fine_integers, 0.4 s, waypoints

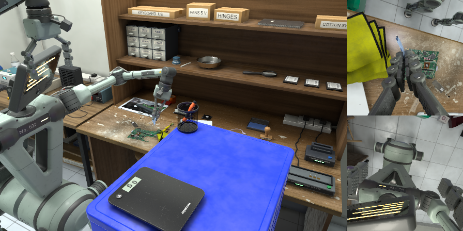R 332 -24 559, 0 0 -100, 0 -100 0, 116. L 379 481 166, -19 -28 -94, -85 -42 30, 2. Camera 1027 -559 838, -41 78 -48, 89 46 0
33245,-2436,55917,-31398,19,-15,11600,37907,48068,16638,23885,-14436,-279,167

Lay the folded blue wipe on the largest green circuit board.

33271,-2429,55905,-31403,28,-14,11598,37215,48563,15884,23749,-14115,-717,29
